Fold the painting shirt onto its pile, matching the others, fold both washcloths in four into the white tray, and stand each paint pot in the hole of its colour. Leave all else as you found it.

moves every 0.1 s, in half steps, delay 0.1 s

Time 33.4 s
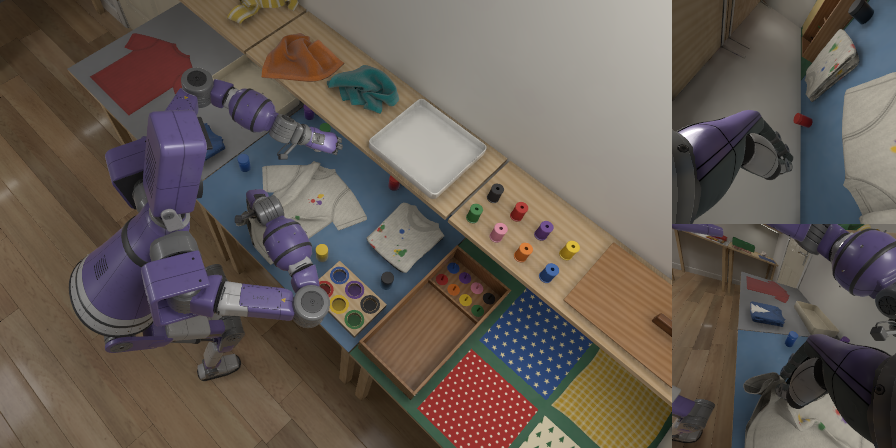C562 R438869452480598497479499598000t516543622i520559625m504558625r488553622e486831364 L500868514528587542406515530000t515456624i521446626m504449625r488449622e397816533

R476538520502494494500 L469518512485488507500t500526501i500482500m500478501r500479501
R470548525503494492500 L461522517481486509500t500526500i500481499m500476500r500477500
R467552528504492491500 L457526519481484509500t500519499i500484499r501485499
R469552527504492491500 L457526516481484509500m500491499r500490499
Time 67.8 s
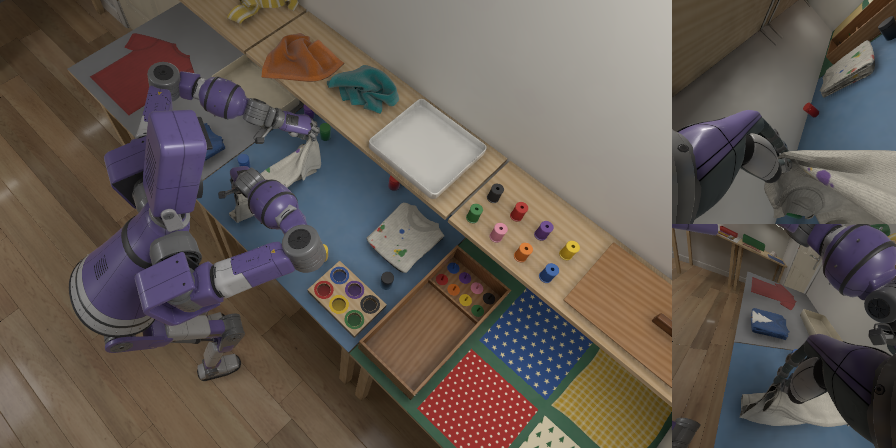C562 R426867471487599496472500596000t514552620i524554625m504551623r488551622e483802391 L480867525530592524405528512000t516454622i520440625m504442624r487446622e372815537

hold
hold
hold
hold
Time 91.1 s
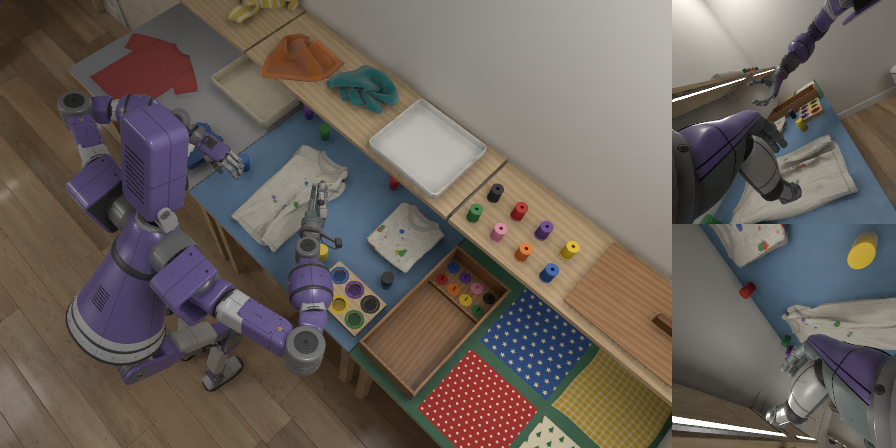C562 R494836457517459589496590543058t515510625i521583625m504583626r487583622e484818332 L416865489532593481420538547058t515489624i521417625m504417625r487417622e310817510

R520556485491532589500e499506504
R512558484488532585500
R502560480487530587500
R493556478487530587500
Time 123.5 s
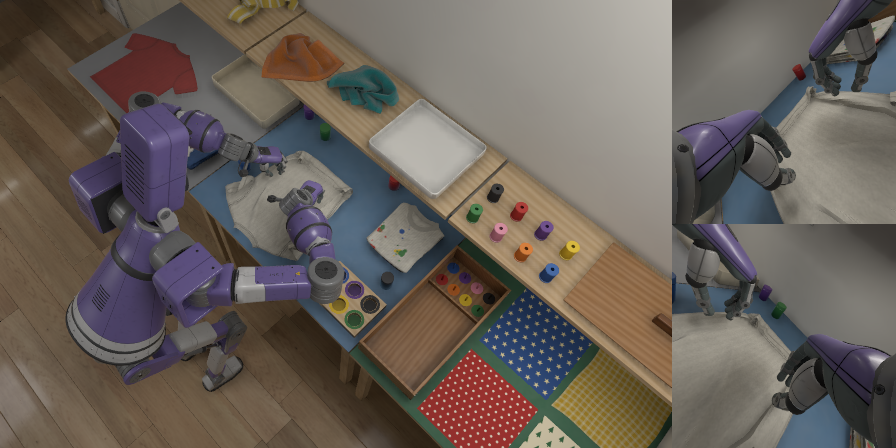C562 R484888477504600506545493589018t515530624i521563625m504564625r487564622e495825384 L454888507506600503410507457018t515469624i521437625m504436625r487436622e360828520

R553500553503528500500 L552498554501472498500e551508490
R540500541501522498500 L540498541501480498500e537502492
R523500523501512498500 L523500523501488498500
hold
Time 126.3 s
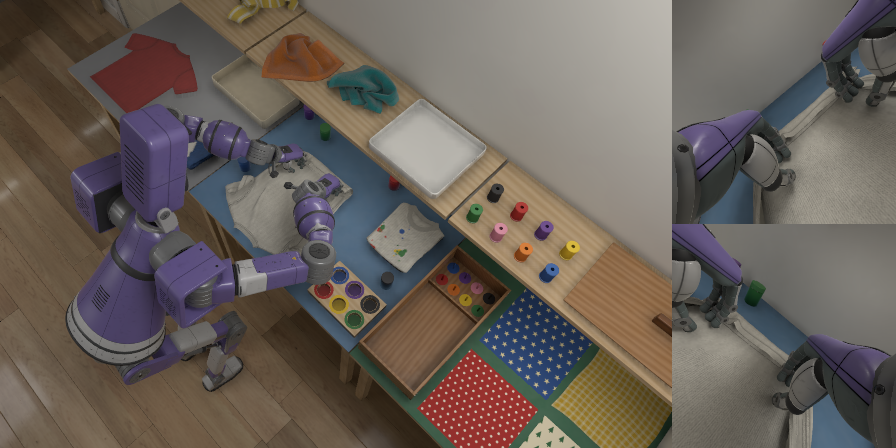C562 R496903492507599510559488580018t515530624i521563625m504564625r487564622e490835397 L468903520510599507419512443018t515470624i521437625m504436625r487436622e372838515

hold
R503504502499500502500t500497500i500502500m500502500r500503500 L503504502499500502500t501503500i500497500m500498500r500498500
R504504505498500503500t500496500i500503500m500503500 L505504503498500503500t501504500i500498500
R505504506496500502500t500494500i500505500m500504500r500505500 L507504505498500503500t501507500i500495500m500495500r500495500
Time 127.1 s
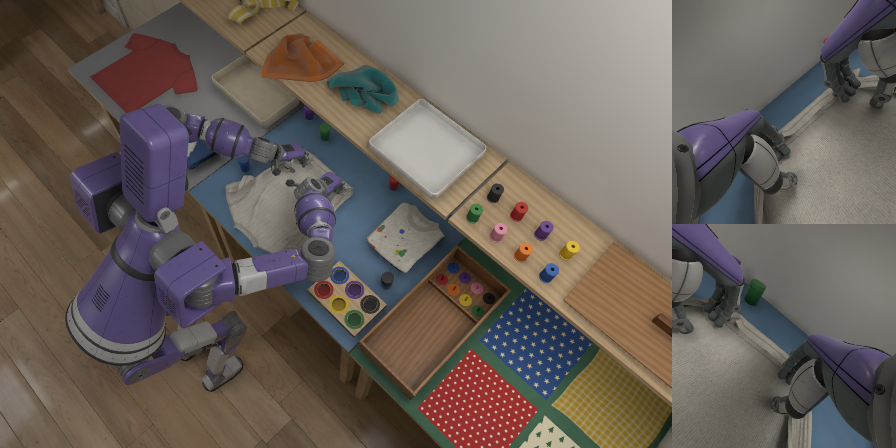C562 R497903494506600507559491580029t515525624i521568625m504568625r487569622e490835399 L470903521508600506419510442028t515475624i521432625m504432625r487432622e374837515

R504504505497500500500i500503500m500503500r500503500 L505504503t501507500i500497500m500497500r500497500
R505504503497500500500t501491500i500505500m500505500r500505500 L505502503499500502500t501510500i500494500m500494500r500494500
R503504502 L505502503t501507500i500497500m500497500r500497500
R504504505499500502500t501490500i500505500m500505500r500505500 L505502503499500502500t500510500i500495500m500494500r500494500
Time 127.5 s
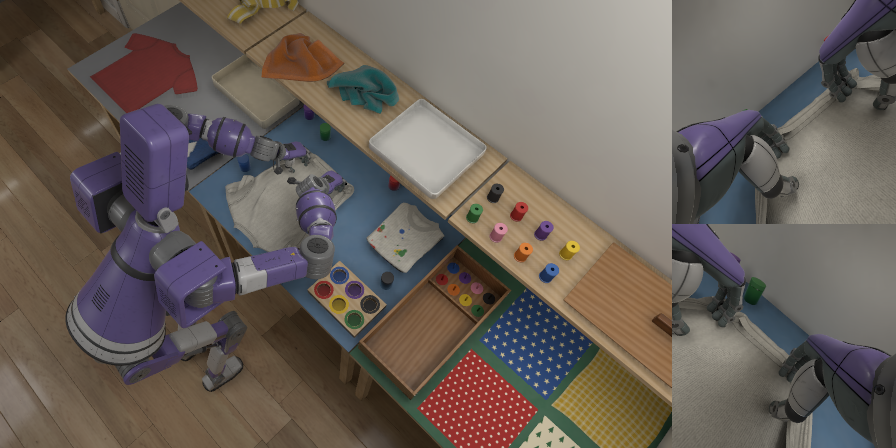C562 R498904495504600506559493580042t515517624i521574625m504574625r487575622e489834401 L471903521506600504419507442042t515483624i521426625m504426625r487426622e375837514

R504504505 L505502503m500497500r500497500
R504502505t500490500i500505500m500505500r500505500 L504502505499500502500t500509500i500495500m500495500r500495500
R502502504m500503500 L504502505t500506500
R502502504499500502500t500491500i500505500m500505500r500505500 L505502503t500508500i500495500m500495500r500495500
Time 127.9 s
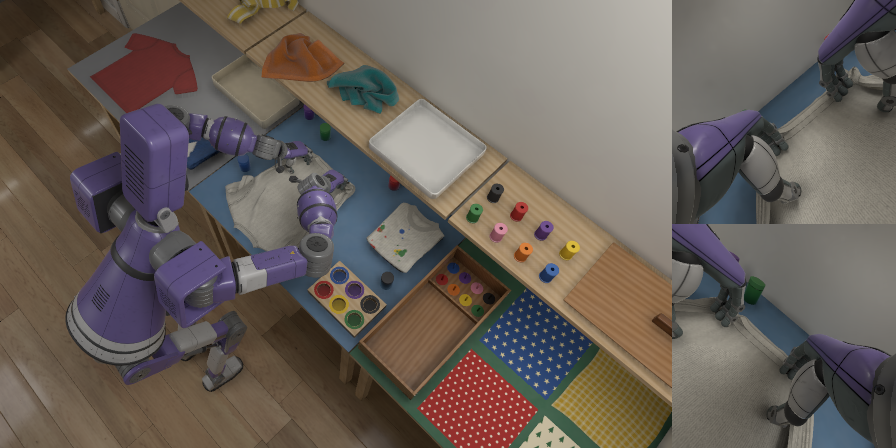C562 R499904496504600505559494580055t515510624i521579625m504579625r487580622e489834402 L472904522505600503419506442054t515490624i521421625m504421625r487421622e377837514

R505504503r500504500 L505502503t500505500
R505502503t501493500i500505500m500505500r500505500 L505502503t500507500i500495500m500495500r500495500
R504502505t500495500i500504500m500504500r500504500 L505502503499500502500t500505500i500496500r500496500
R504502505498500499500t500495500i500505500m500505500r500505500 L505502503t500506500i500495500m500495500r500494500
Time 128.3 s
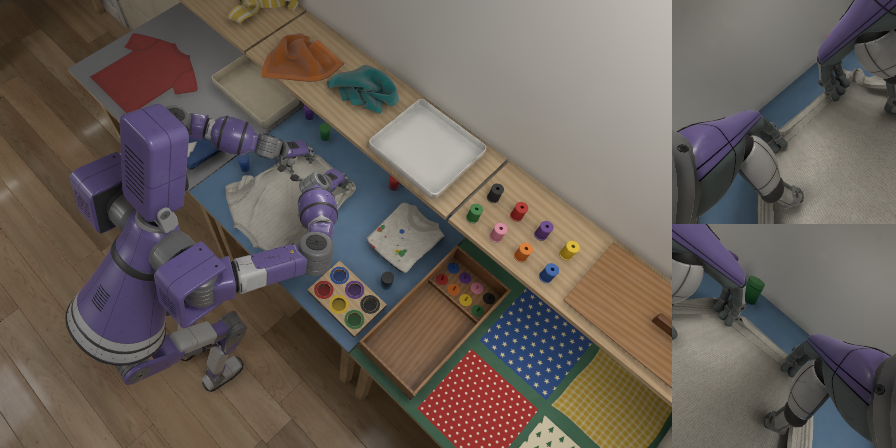C562 R499904497503600504559495580065t515503624i521583625m504583625r487584622e488834403 L472904523505600503419506442063t515495624i521417625m504417625r487417622e377837514

R504502505t500496500i500504500m500504500r500504500 L505502503i500496500m500496500
R504502505t500496500i500505500m500505500r500505500 L505502503t500506500i500495500m500495500r500495500
R504502505m500504500 L505502503i500496500m500496500r500496500
R504502505500502500500t500496500i500504500m500504500r500504500 L505502503t500505500i500495500m500495500r500495500
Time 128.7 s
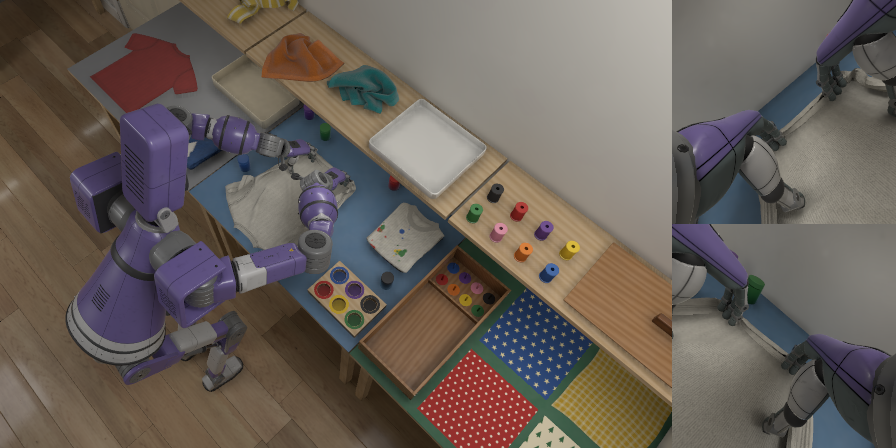C562 R500904498503600503559495581075t515499624i521589625m504589625r487590622e488834404 L473904523504600503419505442074t515500624i521411625m504411625r487411622e379836513

R504502505i500503500m500503500r500503500 L505502503t500504500i500496500m500496500r500495500
R504502505499500502500t500496500i500505500m500504500r500505500 L507502505499500502500t500505499i500496500m500495500r500495500
R504502505m500504500 L507502505t500505499i500496500m500496500r500494500
R504500505t500496500i500505500m500505500r500505500 L505502503t501505499i500496500m500496500r500494500
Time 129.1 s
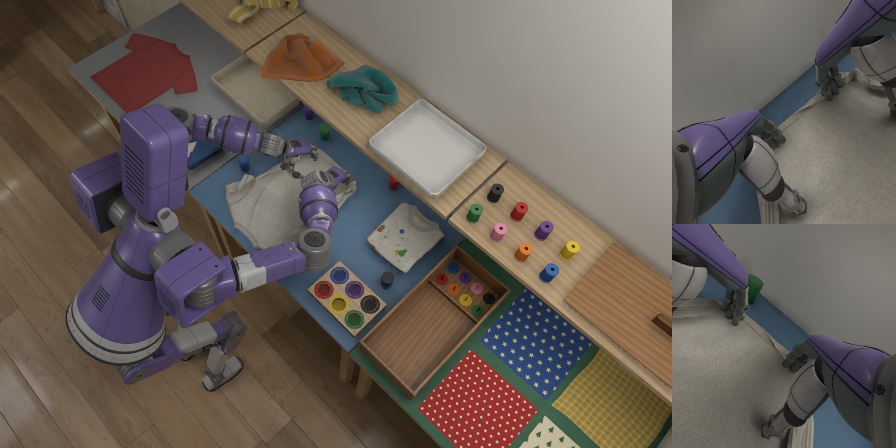C562 R501904499503600503560496580083t515495624i521594625m504593625r487594622e487834406 L475904524504600502419504442084t515505624i521406626m504406625r487405622e380836513

R504500505 L505500503i500496500m500497500
R505500503t500496499i500504500m500505500r500504500 L504500505t500504500i500496500m500496500r500495499
R505502503r500503500 L505500503
R504502505t500496499i499504500m500505500r500505500 L505500503i500496500m500495500r501494499
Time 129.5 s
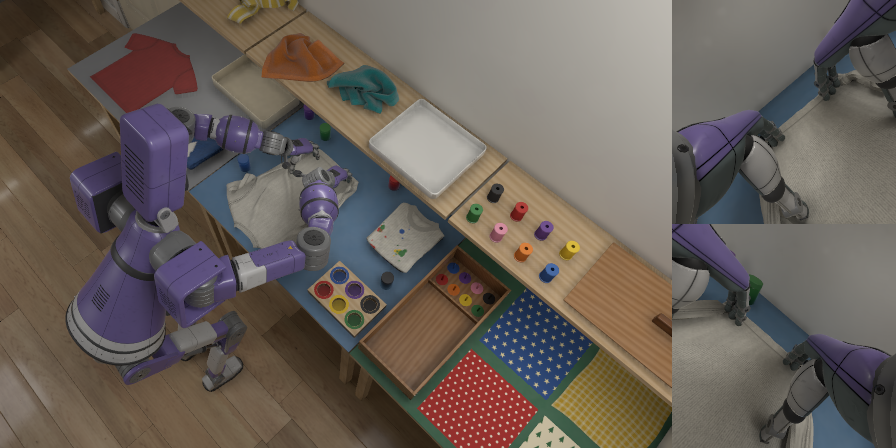C562 R502904500502600502560497580093t515491624i522599625m504599625r487599622e487834406 L476904525503600502419504442094t515510623i521400626m504402625r487400622e381836512

R504500505t500498499i499502500m500502500r500503500e498494506 L505500503t501500500i500498500r501496500
R504500505t500497499i500504499m500505500r500505500 L507500505t501501499i500496499m500495500r500496500
R504500505500500500500t500500499i500501500m500502500r500502500 L507500505i500498500m500497500r500499501
R502500504i500503499m500503500r500503500 Li500497499m500497500r500499500
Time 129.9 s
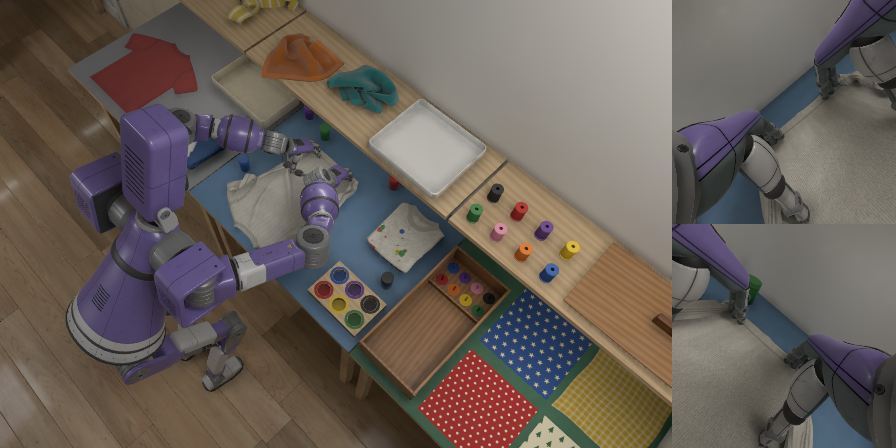C562 R502904501502600503560497580096t515488623i521603625m504603626r487604622e486833408 L477904526503600502419504442096t516512623i521397625m504396626r488394621e382836512

Rt500501501
R502500501 Lt499500501
hold
hold
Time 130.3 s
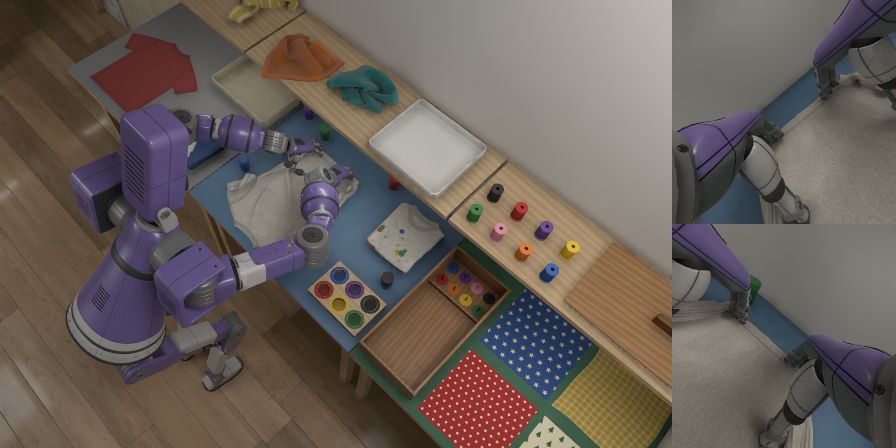C562 R503904501502600502560497580096t515487623i521604625m504606626r487607622e486833408 L477904526503600502419504442096t516513622i521394624m504394626r488393621e382836512

hold
hold
R500500500
hold
hold
hold
Rt499500500
hold
hold
hold
hold
hold
Rt501500500
hold
hold
hold
hold
hold
Rt499501500
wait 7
Rt500499500
hold
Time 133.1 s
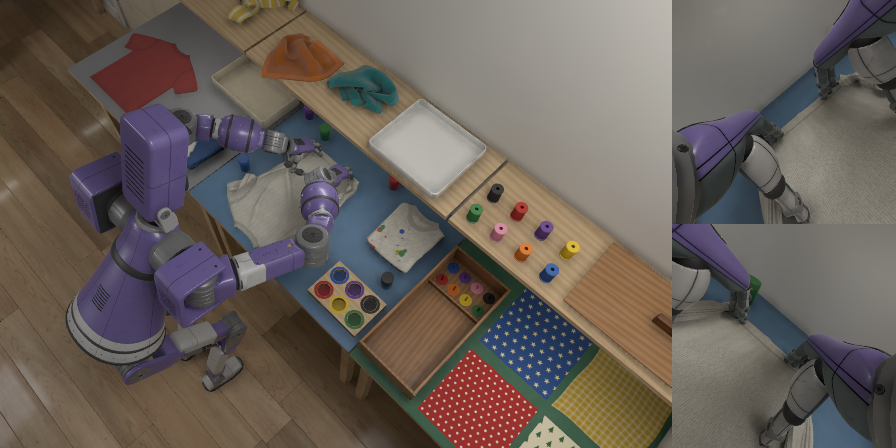C562 R503904501502600502560497580096t515488623i521604625m504606626r487607622e486833408 L477904526503600502419504442096t515512623i521394624m504394626r488393621e382836512

hold
hold
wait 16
R500482497 L499482502
R499462494501498498500t500503501i500497501m500498500r501497500 L496462502500502500500t500492502i500503501m500503500r500504500
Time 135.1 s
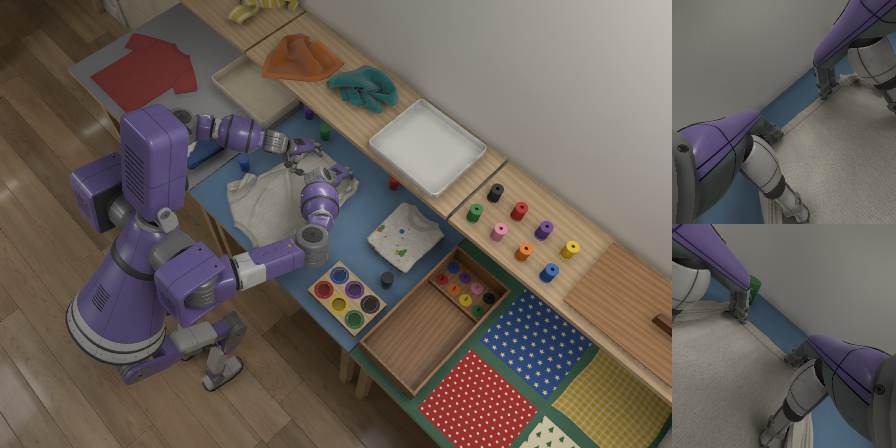C562 R503904501502600502560497580096t515487623i521604625m504606626r487607622e486833408 L477904526503600502419504442096t515512623i521394624m504394626r488393621e382836512

R497442490503496500500t500508502i500492501m500492500r501491500 L493444503501504498500t500487502i500508502m500508500r500509500e484466516
R493438485503494500500t500512502i500489501m500489500r500488500 L488440504501504498500t500484501i500512501m500512500r500513500e480460518
R490440480501492498500t500512501m500489500r500490499 L484442506501506498500t500488500i500513500m500511500r499513500e476466517
R487448476500488500500t500511500i500496498m500489500r500490499 L481448506500508500500t500491500i500510500m500511500r499513500
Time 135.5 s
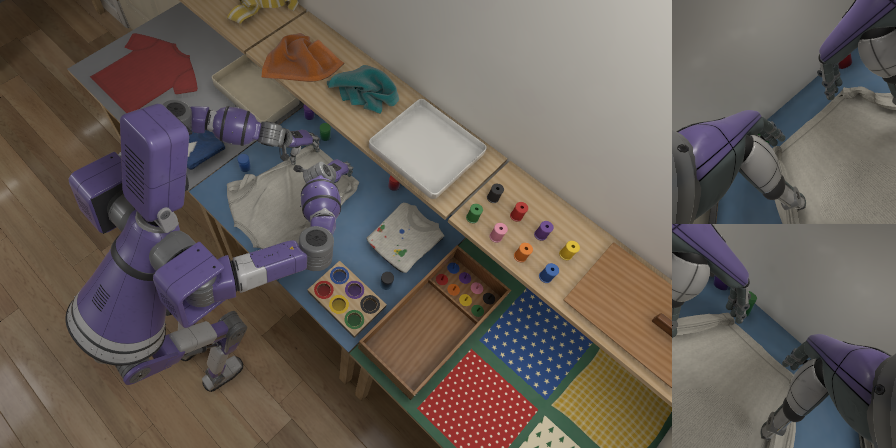C562 R502892499503600504557495582083t515497625i521594627m504597626r488597622e489829404 L475893527504600503417505444080t515498625i521404626m504403626r488404621e379831514

R485452470500488500500t500509500i500495499m500488500r500489500 L481454506500510500500t500490500i500511500m500512500r500513500
R481454464500488500500t500509500i500491500m500488500r500488500e516468460 L480458508500510500500t500489500i500512500m500512500r500513500
R476452458500488500500t500510500i500489500m500488500r500488500 L475458507500510500500t500496500i500511500m500512500r500505500
R471456455499488502500t500509500i500490500m500495500r500495500 L473460507500510500500t500497500i500504500m500505500r500504500
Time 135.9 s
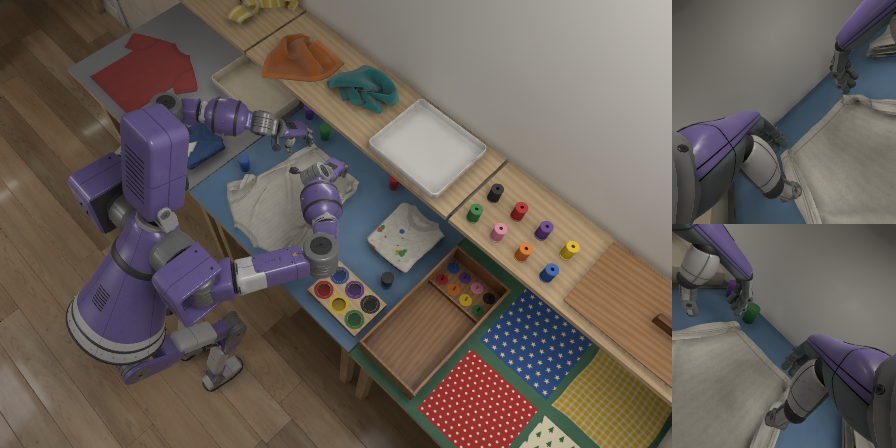C562 R498882493503600505550494587061t515508625i521586626m504583626r488584622e493823396 L471883528505600503414506450054t515486625i521419626m504417626r487420621e374826517

R468460448499486502500t500498500i500501500m500499500r500496500 L470462511500510500500t500498500i500503500m500504500
R465462443499486502500t501511498i500494499m500495499 L467466511499508502500
R459466437499488502500t500499500i500497500m500498500 L465468512499508502500t500495499i500505499m500503499
R456470434500488500500t500503500e506478436 L465472512500510500500t501484497i499510498m500506498
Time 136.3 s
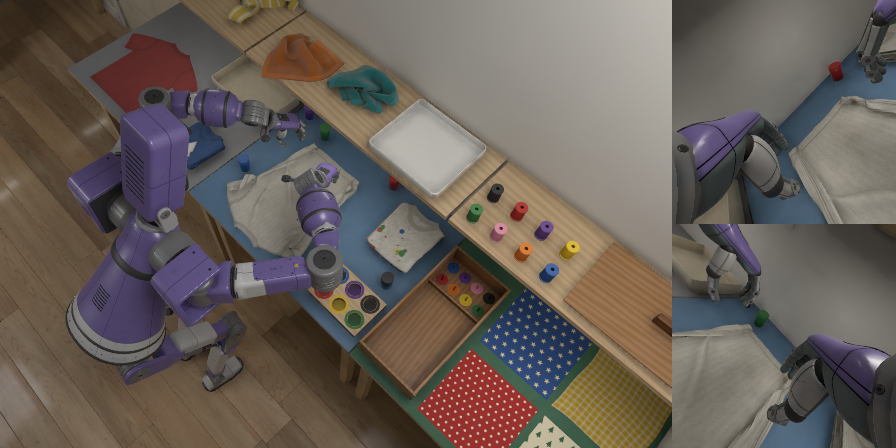C562 R490873480502600505541495591044t515518624i521577625m504576625r488578622e496817382 L464875530505600503410505456046t515484625i521423625m504423625r487422621e365821520

R453472428500488500500t500499500 L461478514500510500500t500499500i499500500m501500500
R451478424497488500500 L459480513500510500500i500497501m500499501e459484505
R446482417497488500500 L455484515500510500500t499508501m500497501
R443486415499486502500 L454488514500510500500
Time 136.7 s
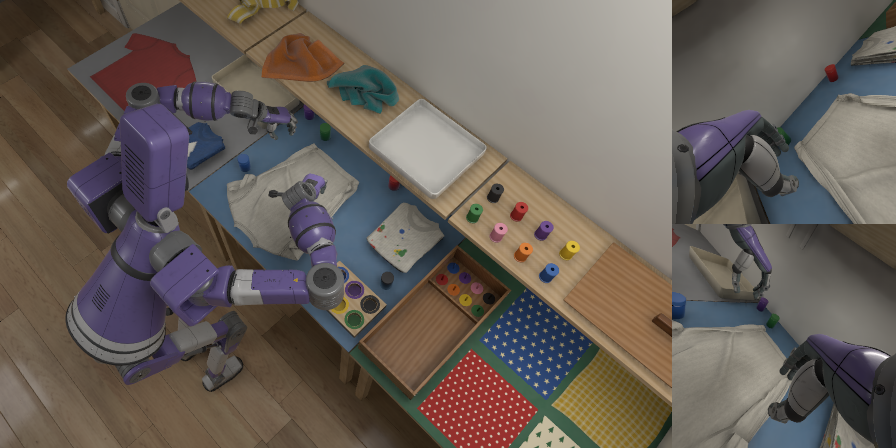C562 R482869467503600505534495594045t515517624i521577626m504577626r488578622e496815371 L457871533505600503408506462042t515481624i521425625m504424625r487422621e358820521

R450494425499488502500 L459494513i500499500
R461498441499492502500 L469496510499506502500
R479500468 L483500507
R493500490
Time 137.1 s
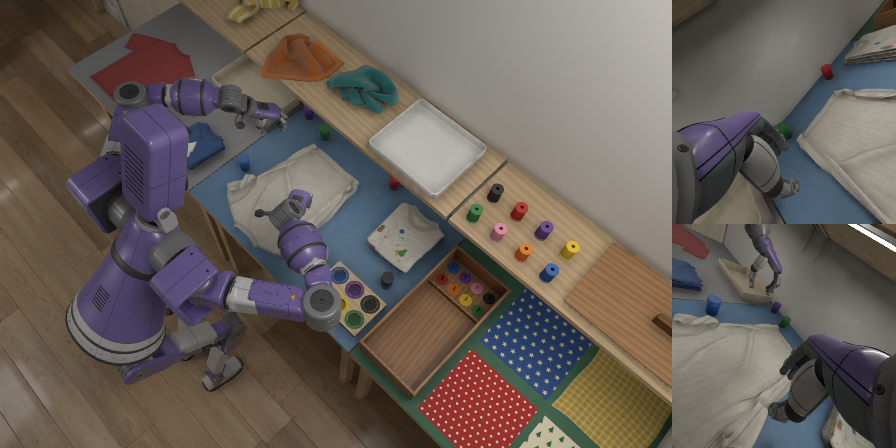C562 R472867453502600505527494596045t515517624i521577626m504577626r488578622e494815358 L449870535505600502406505467045t515483624i521423626m504423625r487422621e350819521

hold
hold
R500500500
hold
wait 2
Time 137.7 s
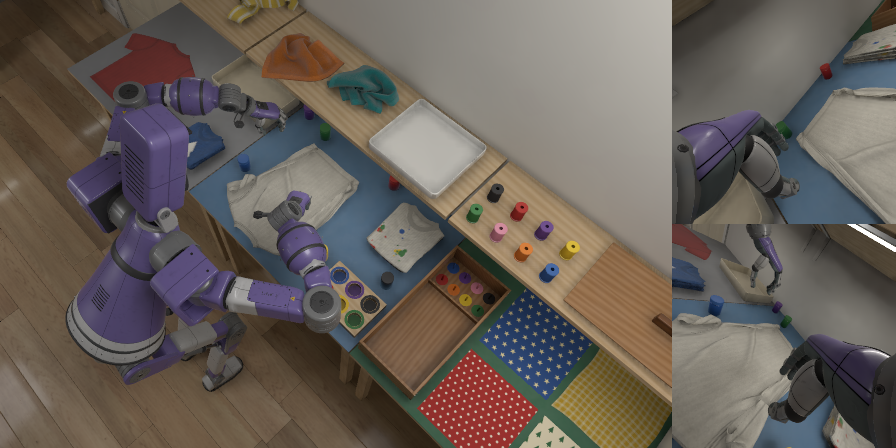C562 R472867452502600505527495596045t515517624i521577626m504577626r488578622e494815357 L449870535505600502406505467045t515483624i521423626m504423625r487422621e349819521

hold
R510502520500502500500t500498500i500502500m500502500r500501500 L511500491500498500500t500502500i500498500m500498500r500499500
R523502543500506500500t500492500i500507500m500507500r500507500e508494540 L523502482500494500500t500508500i500493500m500493500r500493500
R536506567499510502500t500487500i500513500m500513500r500513500e510494566 L536506474500492500500t500513500i500487500m500487500r500488500
R544510580499512502500t500483500i500516500m500516500r500516500e508496575 L543510471500492500500t500517500i500484500m500484500r500484500
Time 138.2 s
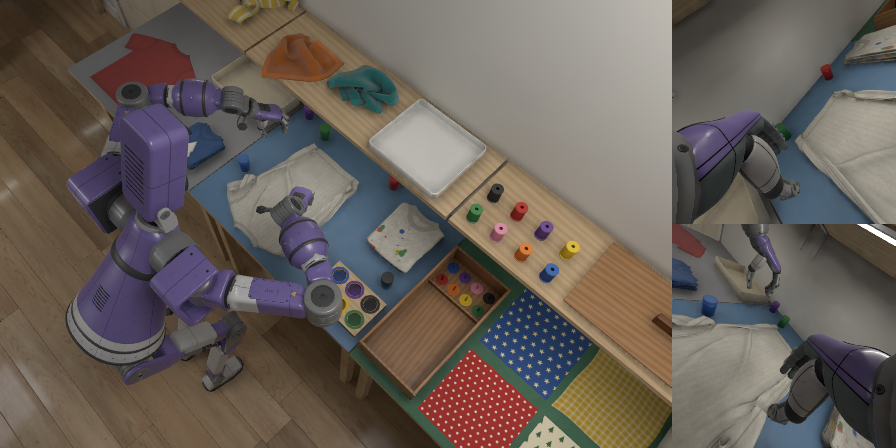C562 R475868458502600504530495595053t515513624i521581626m504581626r488582622e495815360 L452870533504600502407505464053t515487624i521419626m504419625r487418621e351819521

R544516583500512500500t500484500i500515500m500516500r500516500 L544514470499490502500t500516500i500484500m500484500r500486500
R544522580498512499500i500510499 L543520471499490502500t500511500r500490500
R541528573498514499500 L541526477499490502500r500494500
R539530569500514500500 L540526482500490500500
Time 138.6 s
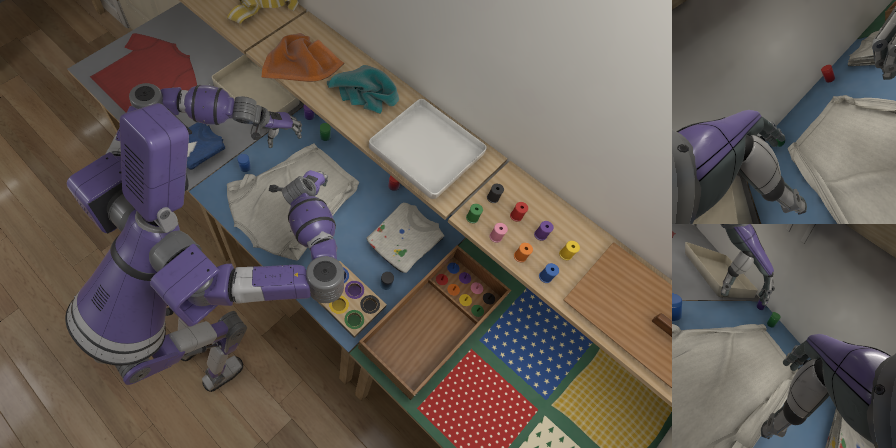C562 R484871474501600502538497593088t515495624i521598626m504598626r488599622e496815376 L460873527503600502409504458089t515505624i521401626m504402626r487402622e360820521

R537534566500514500500e492514563 L537528482500490500500e547508492
R536538560500512500500e490514559 L535532486499490502500
R534540556501512498500 L533536489499490502500
R531542549500514500500 L530538492500490500500
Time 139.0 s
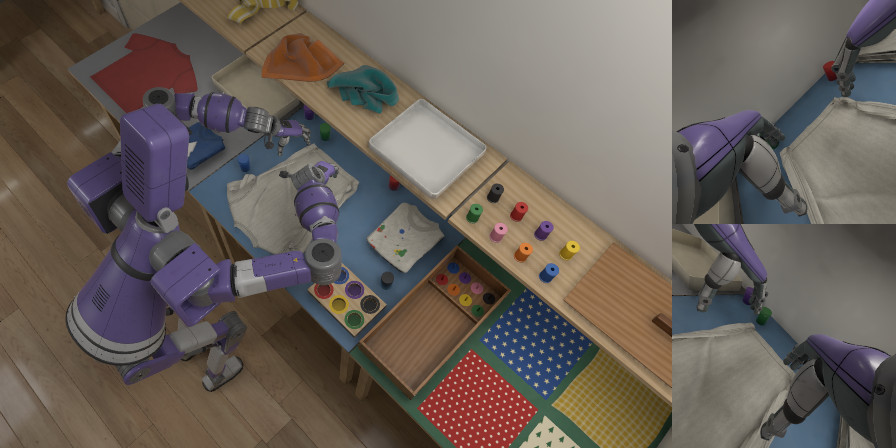C562 R491878487501600502546498589090t515494624i521599625m504599626r488600622e494818390 L468879524502600501412502452090t515506624i521401626m504401625r487400622e370822519

R529546545500514500500 L527542497500490500500
R529546543500514500500 L526542501500490500500
R526550536498512499500 L522546503500490503500
R525550530498512499500 L520546507500492503500
